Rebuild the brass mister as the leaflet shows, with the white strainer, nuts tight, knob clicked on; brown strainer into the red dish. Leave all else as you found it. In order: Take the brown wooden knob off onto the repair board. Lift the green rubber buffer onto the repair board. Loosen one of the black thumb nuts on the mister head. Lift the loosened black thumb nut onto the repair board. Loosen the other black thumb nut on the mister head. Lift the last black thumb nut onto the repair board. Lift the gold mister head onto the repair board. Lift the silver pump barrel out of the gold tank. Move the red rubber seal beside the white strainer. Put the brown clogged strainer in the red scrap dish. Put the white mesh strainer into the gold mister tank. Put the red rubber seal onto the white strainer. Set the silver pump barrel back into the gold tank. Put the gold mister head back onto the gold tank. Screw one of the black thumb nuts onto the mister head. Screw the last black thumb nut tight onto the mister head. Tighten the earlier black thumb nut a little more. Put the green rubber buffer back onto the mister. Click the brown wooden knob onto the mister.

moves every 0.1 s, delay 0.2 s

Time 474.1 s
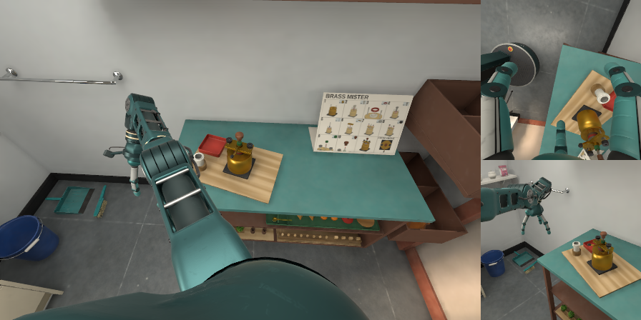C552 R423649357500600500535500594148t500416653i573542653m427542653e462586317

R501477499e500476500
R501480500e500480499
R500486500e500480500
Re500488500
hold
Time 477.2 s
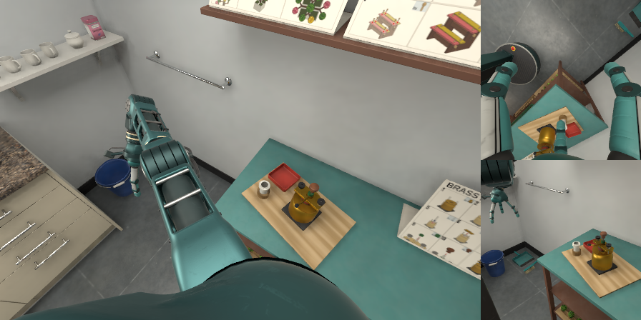C552 R423650357500600500535500594148t500416653i573542653m427542653e462585317

hold
B500500500
R500495500e500495500
R500491500e500491500
R500492500e500491500
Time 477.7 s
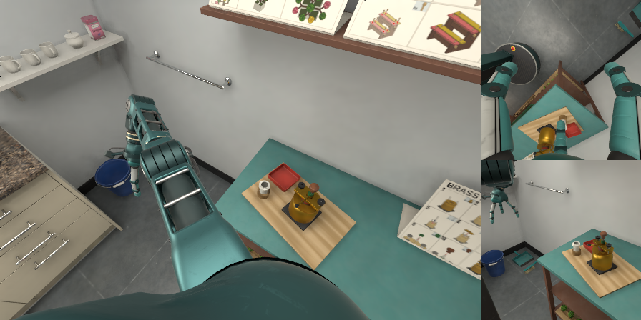C552 R423650357500600500535500594148t500416653i573542653m427542653e462585317

Re500497500
hold
hold
hold
R504498510503500500500t500505500i496498500m504498500
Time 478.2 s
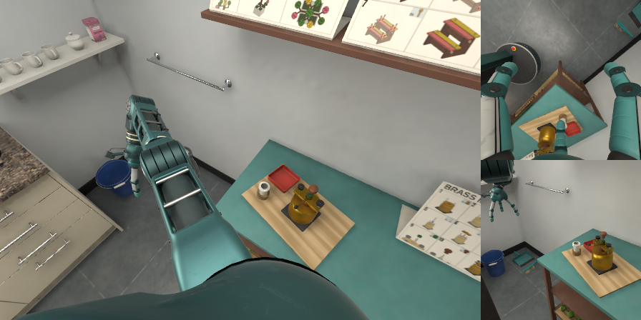C552 R423650357500600500535500594148t500416653i573542653m427542653e462585317

R509497521507501501500t500510500i491495500m509495500
R515496530510501501500t500511500i490494500m510494500
R518497534512501501500t500509500i491495500m509495500
R522493540514500501500t500506500i491495500m509495500
R526493544515500500500t500505500i491495500m509495500
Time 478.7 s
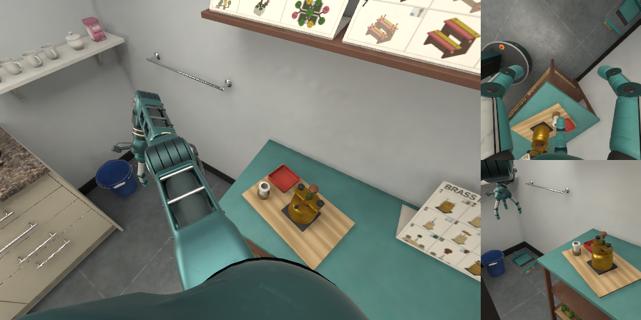C552 R427649366499599510536491593129t500427653i563536653m437536653e465584319

R531490547517499499500t500505500i491495500m509495500
R534489549518498498500t500507500i491495500m509495500
R540488549518496497500t500508500i491495500m509495500
R545486550519494496500t500508500i490494500m510494500
R550486547519492494500t500508500i490494499m510494499
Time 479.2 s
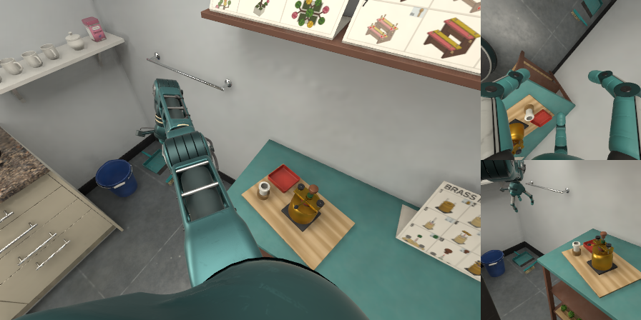C552 R442644391499592539534464587101t500437653i549528653m451528653e473584322

R554486545518491492500t500508500i490494494m510494494
R557485540517489490500t500508500i490494489m510494489
R559486535516488489500t500509500i494496492m506496492
R561489528513486487500t500512493i496498493m504498493
R563492523511485484500t500512488i497498494m503498494
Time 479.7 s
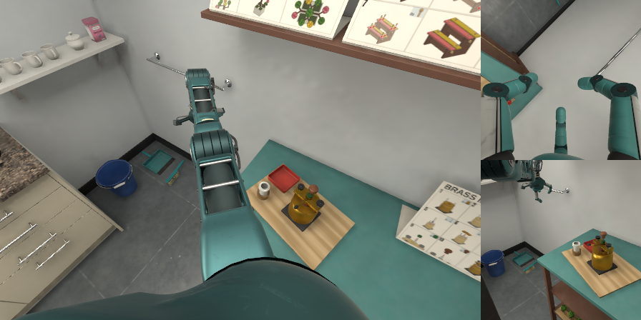C552 R470636415501576566513435575067t500450653i533519645m468519645e485585326

R564495515508483482500t500511488i499499498m501499498
R564500507505482482500t500511497i490494495m509495495
R564504498501482481500t500497503i500500499m500500499
R563509491498481480500t500498498
R561513483495481481500t500499495
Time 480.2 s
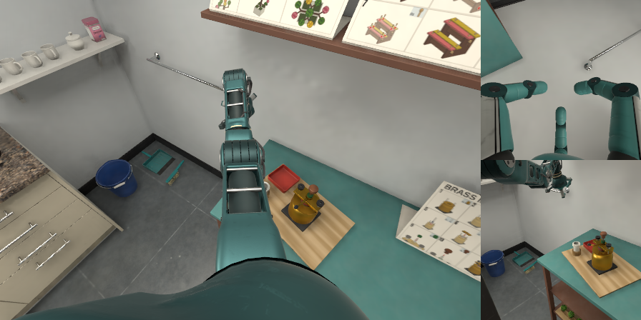C552 R503633424499565576472427562043t500469642i525514637m474515637e500592326

R560517476491481481500
R558521467488481482500
R554523461485482483500
R551525455483483485500
R547525451481483487500
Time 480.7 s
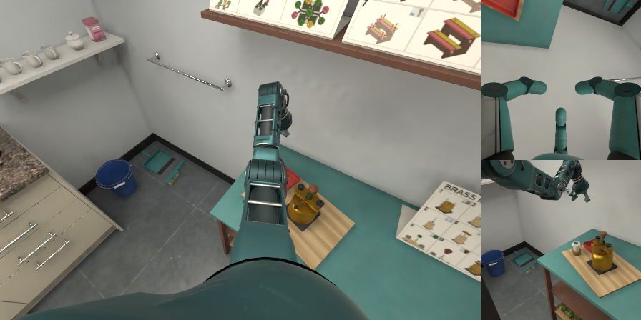C552 R535642412497576565430452553050t500467638i529517638m471517638e514603321

R543525447479484489500
R538523445479485491500
R533521444479487494500
R528519445480488495500
R523516449481489497500
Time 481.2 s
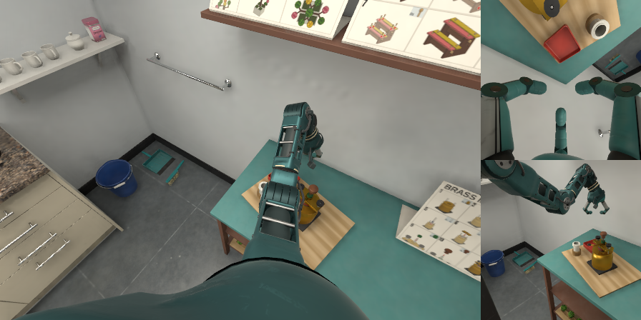C552 R558655384499594534410485540050t500467638i529517638m471517638e523614311

R518513452482491498500
R515510459485492499500
R510508467488494500500
R506504480493497500500
hold
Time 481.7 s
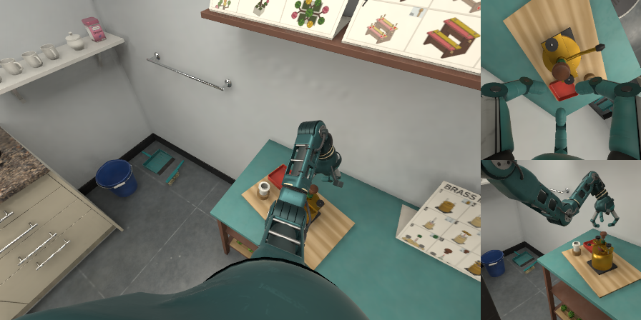C552 R569662358500600504403499526050t500467638i529517638m471517638e527622303

R500500500
hold
hold
hold
R500506500
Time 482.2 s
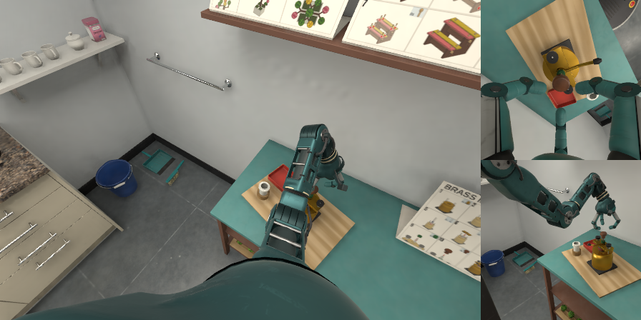C552 R570663355500600500403500524050t500467638i529517638m471517638e528624301

R500513500
R499519499
R499521500
R499520500
R500516500t500502499i497499499m503499499
R500511500t500508499i493496499m507496499
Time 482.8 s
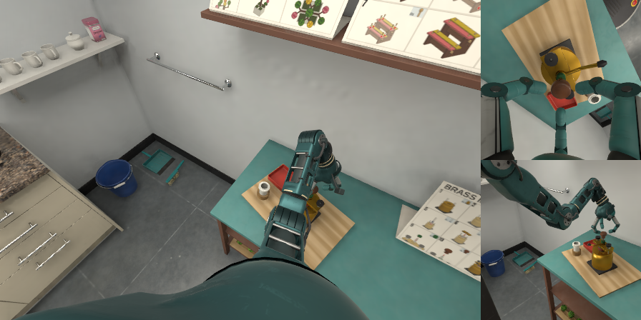C552 R570670355500600500403500525050t500467638i529517638m471517638e527625300

Rt500511499i490494499m510494499
R500501500i495497499m505497499
R500500500i495497499m505497499
Rt500507496i492495495m508496495
Rt500513492i484491489m516491489
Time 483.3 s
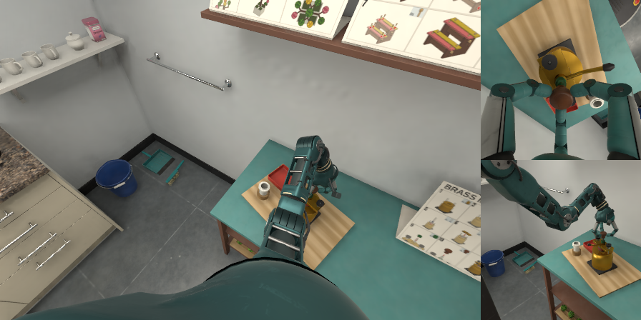C552 R570675355500600500403500524032t500476637i522512637m479512637e527626299

Rt500517488i479488483m521488483
Rt500515490i481489486m519489486
R500498500t500513492i483490488m517490488
R500491500i484491489m516491489
R500482500t500512493i485491490m515492490
R500474500t500511493i486492491m514492491
R500469500
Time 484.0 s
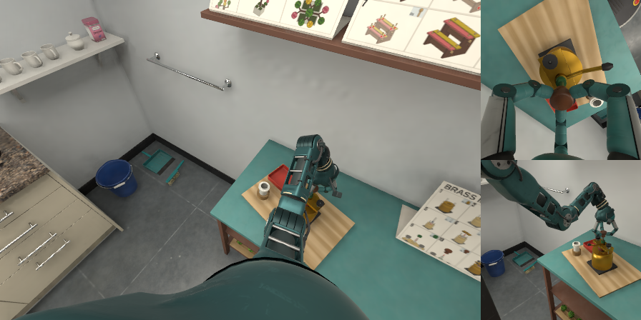C552 R570673355500600500403500525028t500478636i520512635m480511635e527626299

R499468499500499500500t500510494i487493492m513493492
R499470496499498500500
R496478487499493500500t500509494i488493492m512493492
R492491476500487500500
R489512465500482501500t500509495i488494493m511494493
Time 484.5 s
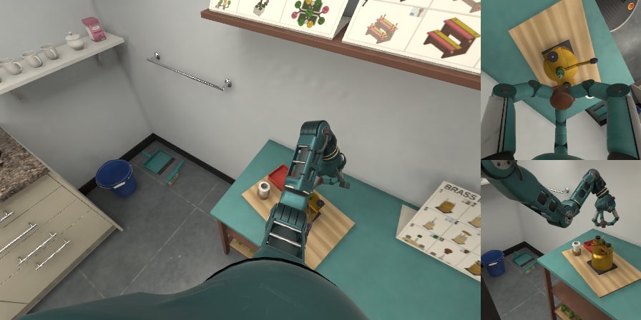C552 R569657354500600500402500522028t500478636i520512636m480511636e528624301

R488527460500480500500
R487537456499478500500
R487539456499478500500t500508495i489494493
R489540462500481501500m511494493
R491541471500485501500m511494493
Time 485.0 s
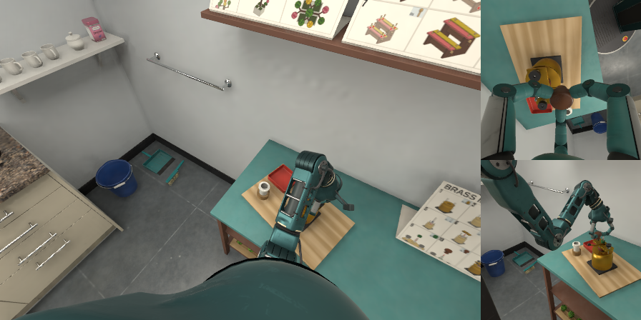C552 R563668335500600500401500488029t500478636i520512636m480511636e521638282

R494548482500490500500
R497556489500494500500
R497561493500497500500
R498562494500497500500
R498560495501497499500
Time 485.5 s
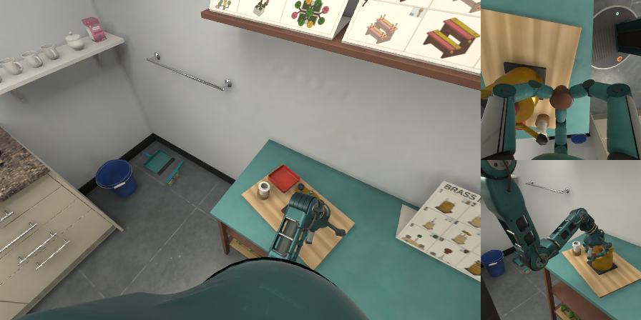C552 R560693323499600499406499467029t500478636i520512636m480511636e513646261

R499555495501498499500
R499543496501499500500
R500529498501499500500t500506496i491495495m509496495
R500516499t500502499i497498499m503498499
R500508500t500499500i501500500m499500500
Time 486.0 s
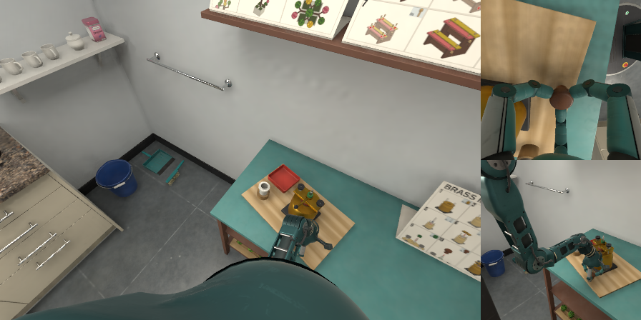C552 R559720320499600500407499463029t500478636i520512636m480511636e511647258

R500503500t500499500
Rt500498500i501501500m499501500
Rt500498500i502501500m498501500
Rt500494500i505503500m495503500
Rt500491501i507504502m492505502
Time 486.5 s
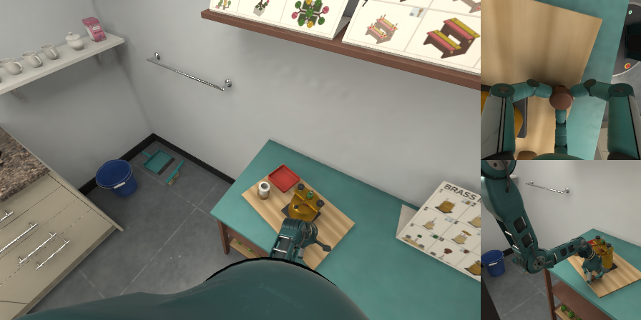C552 R559723320500600500407500463033t500476636i522513636m478513636e512647259

Rm494503502
Rt500497501
hold
R500498500
R500490500
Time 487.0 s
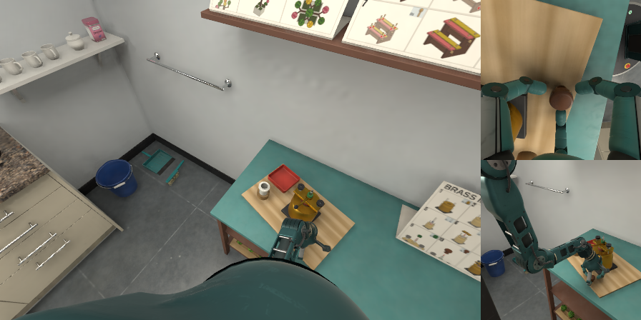C552 R559723320500600500407500463050t500467637i529517638m471517638e512647259

R500480501t500503499i498499499m502499499
R501464502500501500500t500505499i496497499m504498499
R501450504500502500500
R501442505499503500500i497498499m503498499
R502440506499504500500i495497499m505497499
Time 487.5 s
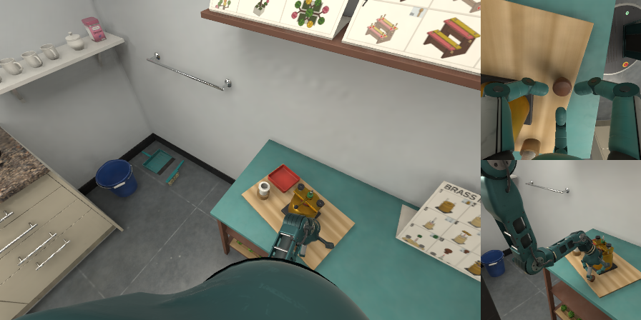C552 R559712321500600501407500464044t500471637i527515637m473515637e511647257

R503439507499504500500t500504500
R503441508499504501500t500506498i495497497m505497497
R503450512500507501500t500501500i499499500m501499500
R505461518500511500500t500501498i496498498m504498498
R510473532499519500500t500506497i490494495m510494495
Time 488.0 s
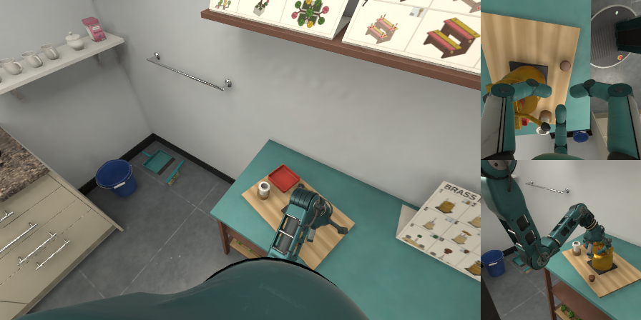C552 R560682324500600500404500471030t500476636i520512635m480512635e513646262

R514482545499527501500t500501500i498499500m502499500
R516487551499530500500t500498502i504503503m496503503
R515492548500529500500
R512506538500523500500
R508520526500517500500
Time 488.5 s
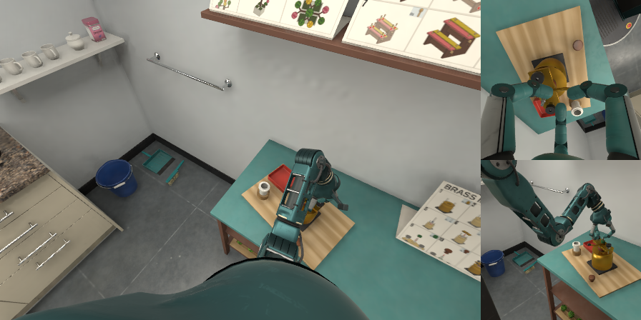C552 R566670344500600500401500512027t500477636i518511635m482511635e523636286

R505525515500510499500
R502522508501505499500
R501514503501502500500
R500507501
hold
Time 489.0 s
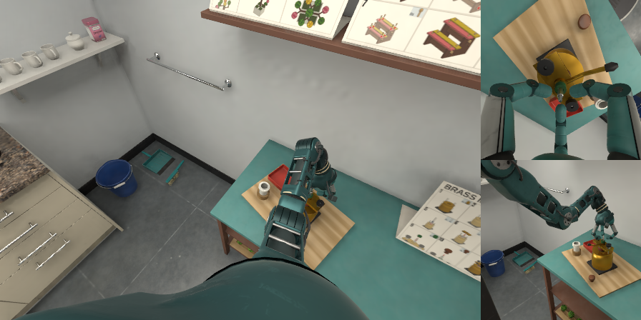C552 R569679354500600500406500534032t500476636i521512636m479512636e527625300

hold
hold
R500504500
R500509500
R500512500
R500511500t500503500i498499500m502499500
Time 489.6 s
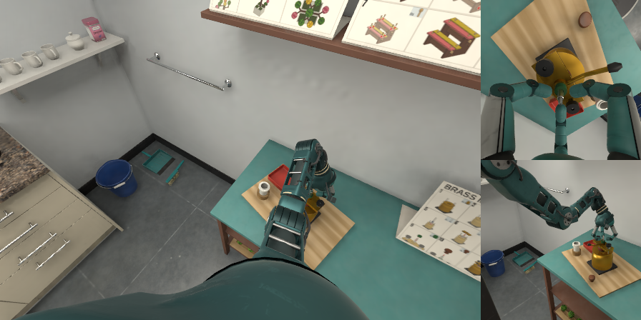C552 R570681355500600500406500534032t500476636i521512636m479512636e527625300

R500507500t500506500i496497500m504498500
R500504500m504498500
Rt500499500i499500500m501500500
Rt500501499i497498498m503498498
Rt500501500i498499500m502499500
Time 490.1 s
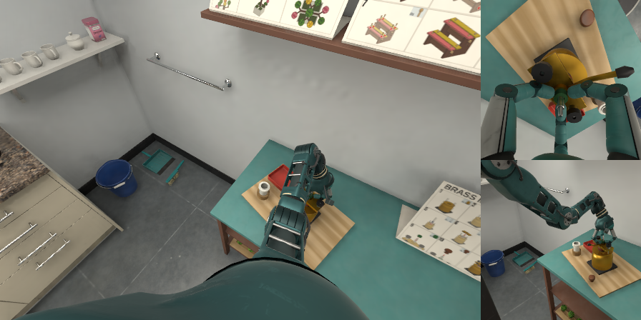C552 R570686354500600500406500534024t500481636i518510637m482510636e527625300

Rt500501500i498499499m502499499
Rt500502499i496498498m504498498
Rt500504497i494496496m506496496
R500498500t500504498
R500490500i494497497m506497497
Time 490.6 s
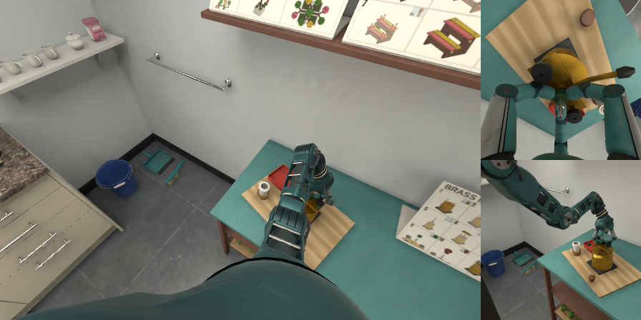C552 R570686355500600500406500534019t500481636i515509635m485509635e527625300

R500479500
R500470499
R502466496i496498498m505497498
R508472483t500502499m504498498
R516483468i497498499
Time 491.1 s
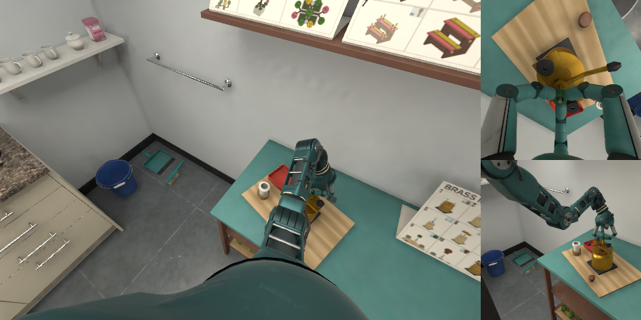C552 R570678354500600500406500534017t500482635i514508635m486508635e527625300

R522502454t500501500i498499499m502499499
R526516448i499499499m501499499
R524526450t500500501
R520530459i499500499m501500499
R514541470
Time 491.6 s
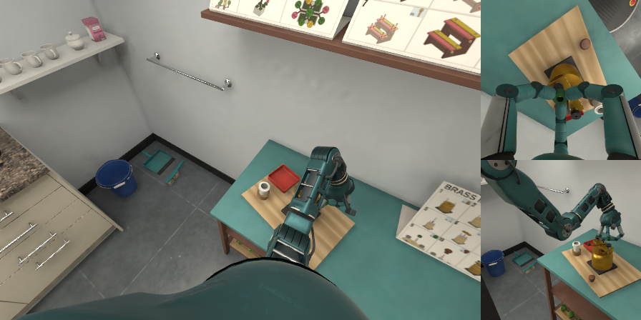C552 R578673337500600500406500534018t500482636i514508636m485508636e529633288

R510553480t500500499i499500500
R506561488
R504564492t500501499
R503564494t500502499i497498499m502498499
R502561495t500503498i496498497m503498498
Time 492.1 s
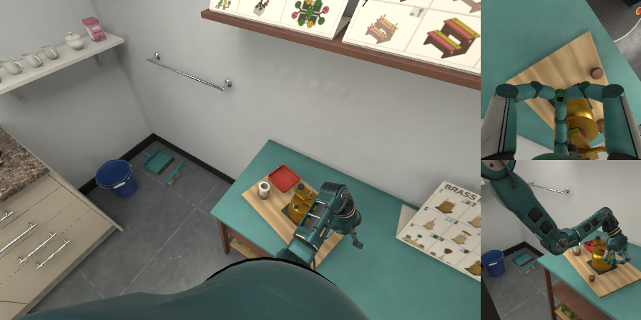C552 R586696323499600500406499534019t500481636i515509636m485509635e529639277

R502548497t500502499i497498498
R501533498i498499499m502499499
R501518500t500501500i499500500m501500500
R500508500t500499500i501500500m499500500
R500502500t500498500i501501500m499501500
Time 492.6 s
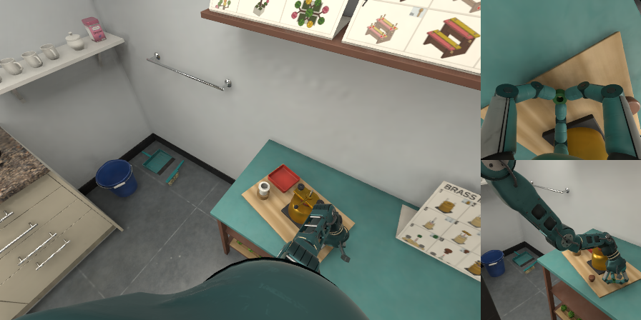C552 R587724320499600500406499534018t500482636i514508636m485508635e533635281

Rt500497500i502501500m498501500
Rt500497500i503501500m498501500
Rt500496500i505503500m496502500
Rm496502500
hold
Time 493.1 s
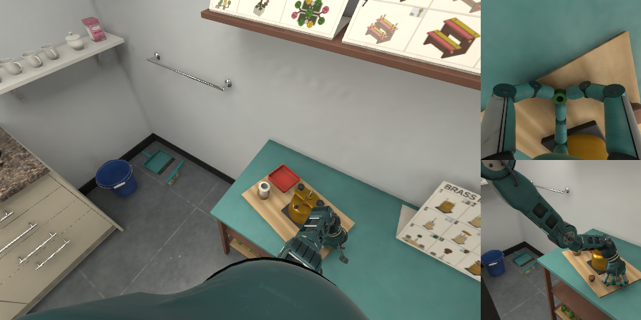C552 R587726320500600500406500534023t500479636i516509636m483510636e534634282

R500499500m498501501
R500491500
R500480501t500498501i503501501m497501501
R501465505500502500500t500496500i504502500m497502500
R503452509500504500500t500497500i503502500
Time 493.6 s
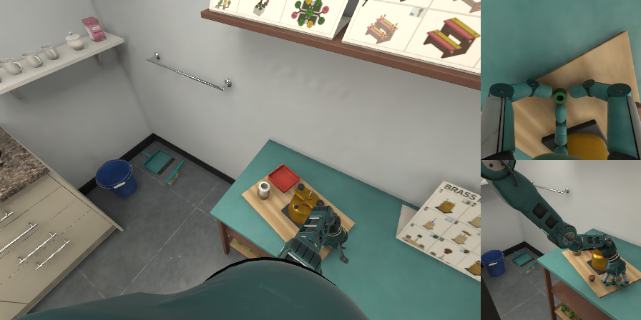C552 R587725320500600500406500534031t500476636i520512636m479512636e534635281

R504445512500505500500
R504443514499505500500
R503443518499507501500
R502445523500510501500
R496452530500515500500
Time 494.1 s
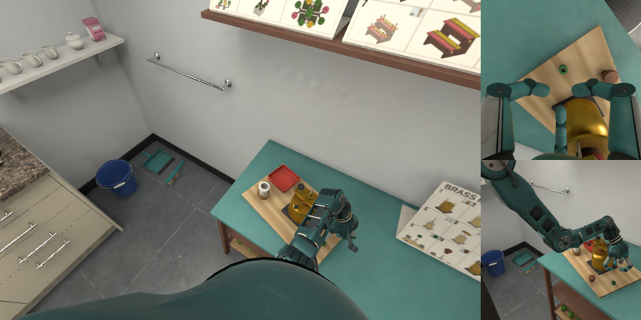C552 R588701325501600500408501540038t500472636i524514636m476514636e531637280

R490460535499518500500
R481474534499519501500
R476487528500518501500
R478501519500513500500
R484508511500508500500
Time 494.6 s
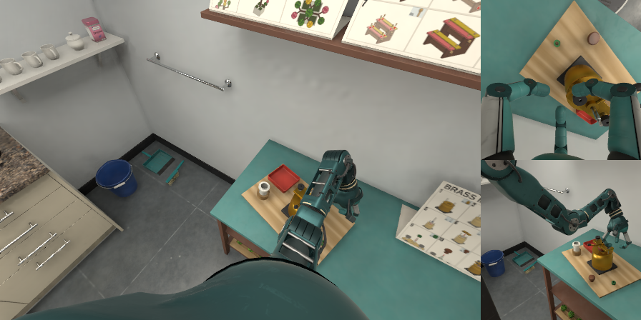C552 R584678340500600500422500563038t500472636i524514636m476514636e535625295

R492508504
R498504501
hold
hold
hold
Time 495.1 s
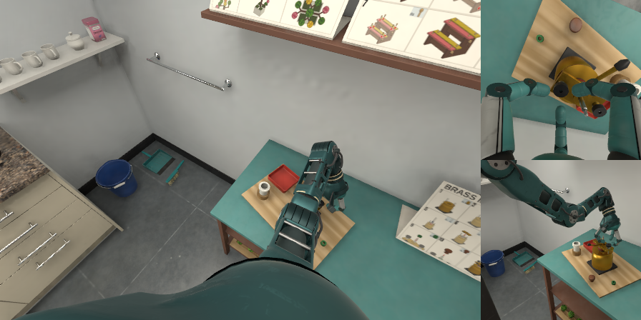C552 R577680345500600500432500573038t500472636i524514636m476514636e534622300

R500502500500507500500
R500506500500516500500
R500510501500526500500
R501512500500532500500
R501510500500529500500
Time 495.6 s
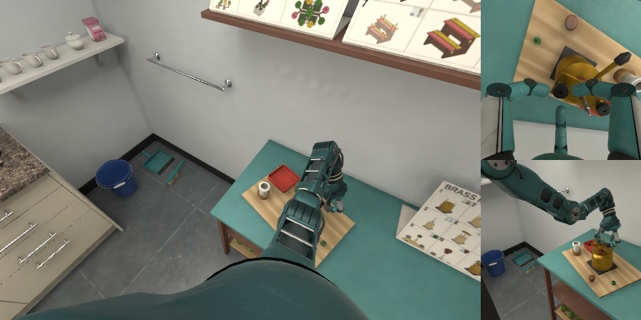C552 R577682345500600500443500582038t500472636i524514636m476514636e535620302

R500507500500521500500t500504500i498499500m502499500
R500504500500511500500t500506500i493496500m507496500
R500503500i491495500m509495500
Rt500503500i496498500m504497500
Rt500502500i501500500m501500500
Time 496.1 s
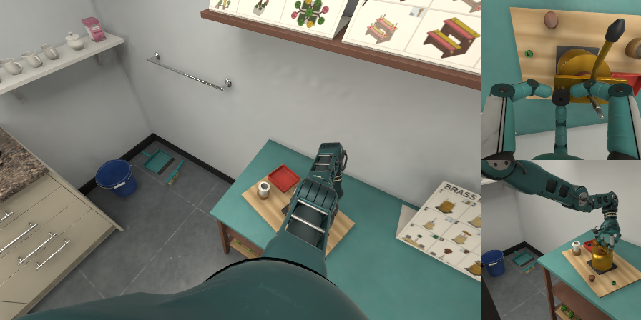C552 R577686345500600500478500598029t500477636i520512636m480511637e541608308

Rt500498500i499500499m501499499
Rt500506495i487492491m513492491
Rt500514490i478487483m521488483
Rt500513492i481489485m519489485
R500499499500498500500t500514491i479488483m521488482
R500499498500491500500t500516489i477487480m523487480
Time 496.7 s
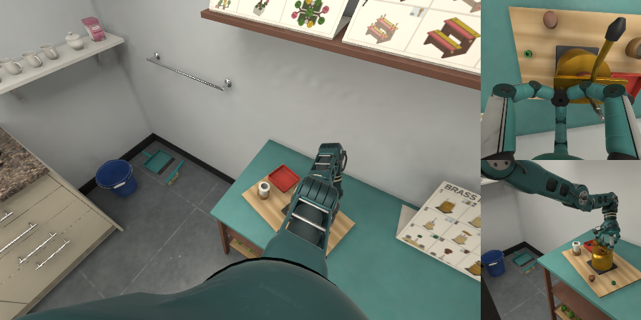C552 R577686345500600500478500598021t500480634i516509635m484509635e542607309

R500499498500480500500t500517488i475486478m524486478
R500499499500464500500t500517488
R500499500500450500500t500515489i476486479m523486479
R500499499500443500500t500515490i477487481m522487481
R500499499501444499500t500511493i482490487m517490487
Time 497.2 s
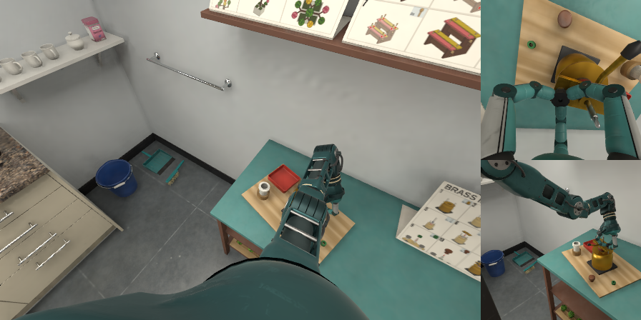C552 R577686345499600500444500583020t500481634i516509635m485509635e537616304

R500499499501456499500t500504498i493496496m507496496
R501499499500470499500t500499500i499500500m501500500
R501499499500484500500i500500499m500500499
R501500499500496500500t500498499i500500499m500500499
R500501500500509500500t500498499i501500499m500500499
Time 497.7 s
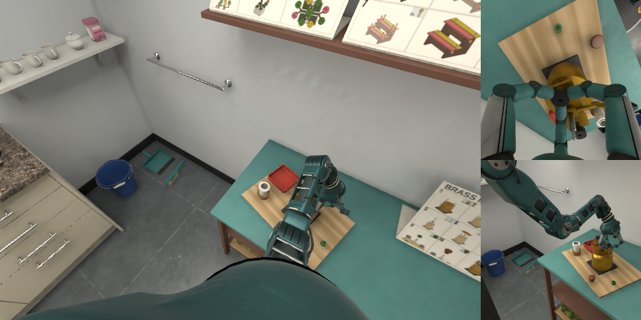C552 R577686345500600499402500519024t500479635i517510636m483510636e529631291

R500500500500521500500t500497499i501501499m500500498
R500500500501537500500t500499500m500500499
R500500500501549500500m500500499
R501500500500556501500t500501500
R501500500499555501500t500502502i499500501m499501501
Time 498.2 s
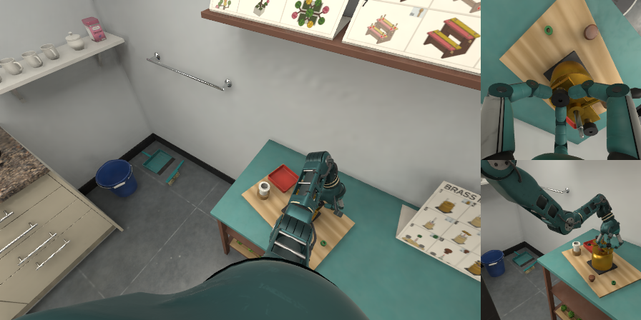C552 R577686346500600501416500554028t500476634i519511635m482511635e531628295

R501499499499544500500t500501501i499499500m502499500
R500498499499528500500t500507497i490494494m510494494
R500499500500506500500t500514492i482490487m518489487
R500499500500485500500t500514492i482489486m519489486
R500499500501464500500t500508496i487493491m513492491
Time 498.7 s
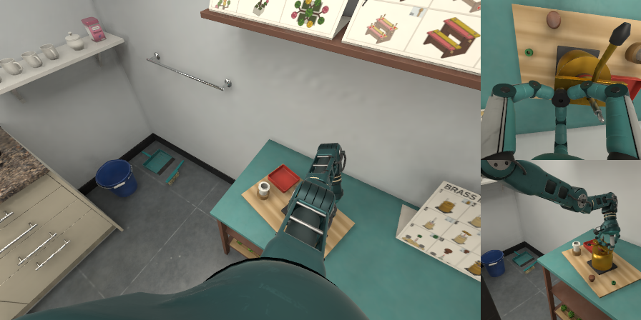C552 R577686345500600500474500597023t500480634i517510635m483510635e540609308

R500498500501450500500t500506497i490494494m510494494
R500498500500444500500t500505497i491495494m509495494
R500499500500445500500t500504498i493496496m507496496
R500499499500456499500t500501499i497498498m503498498
R500499499500472499500t500500499i500500499m500500499
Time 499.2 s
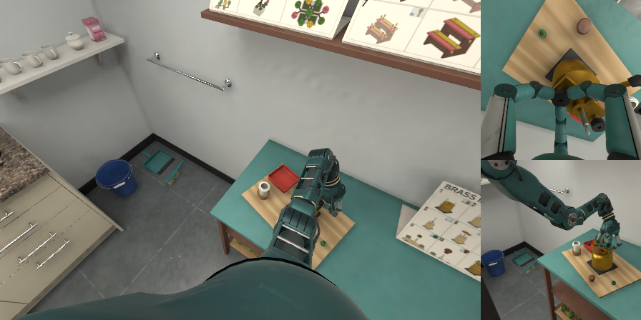C552 R577686346499600500415500553022t500481635i517510635m484509635e533624298

R500500500500494500500t500499499i500500499m500500499
R500500500500515500500t500499499i501501499m499500499
R500500500500536500500t500498500
R500500500500550500500m499500499
R500500500500556500500i501500500
